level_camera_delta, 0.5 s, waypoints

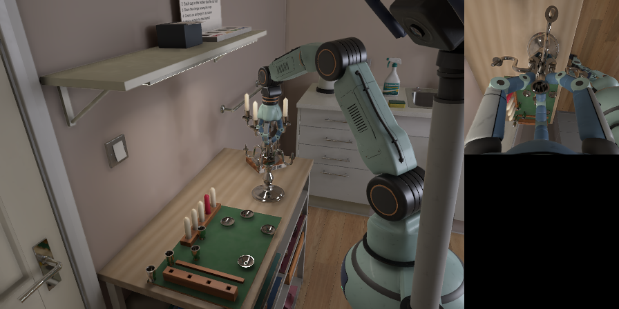R 121 522 1208, -3 100 1, 66 3 -75, 21, tips 0 -20 146, 15 8 145, -17 9 145. Base. Camera 775, -2 43 90, 100 4 0

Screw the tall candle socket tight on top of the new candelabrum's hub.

R500498500501473500507t500496500i503502500m498501500 B500500500
